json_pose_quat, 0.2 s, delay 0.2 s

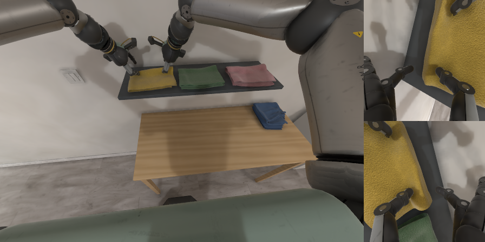R 732 16 458, 51 32 -80, 86 -20 47, 46, tips 0 -32 145, 23 102 129, 0 31 147, -23 102 129. L 727 160 456, 51 -32 -80, -86 -19 -47, 45, tips 0 32 145, 23 -103 129, 0 -30 147, -23 -103 129. Base. Head -6 52. Camera 132 -7 765, 61 -7 -79, -10 -99 0
{"right": {"position": [0.732, 0.016, 0.458], "rotation": [0.056, 0.707, 0.631, 0.313], "gripper": 0.046, "thumb": [0.000, -0.032, 0.145], "index": [0.023, 0.102, 0.129], "middle": [0.000, 0.031, 0.147], "ring": [-0.023, 0.102, 0.129]}, "left": {"position": [0.727, 0.160, 0.456], "rotation": [0.055, -0.705, 0.635, -0.311], "gripper": 0.045, "thumb": [0.000, 0.032, 0.145], "index": [0.023, -0.103, 0.129], "middle": [0.000, -0.030, 0.147], "ring": [-0.023, -0.103, 0.129]}, "base": [0.000, 0.000, 0.000], "head": [-0.105, 0.908]}

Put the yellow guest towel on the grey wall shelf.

{"right": {"position": [0.723, 0.014, 0.487], "rotation": [0.039, 0.708, 0.638, 0.300], "gripper": 0.077, "thumb": [0.000, -0.050, 0.145], "middle": [0.000, 0.048, 0.147]}, "left": {"position": [0.718, 0.162, 0.485], "rotation": [0.035, -0.708, 0.642, -0.293], "gripper": 0.076, "thumb": [0.000, 0.049, 0.145], "middle": [0.000, -0.047, 0.147]}, "head": [-0.103, 0.906]}
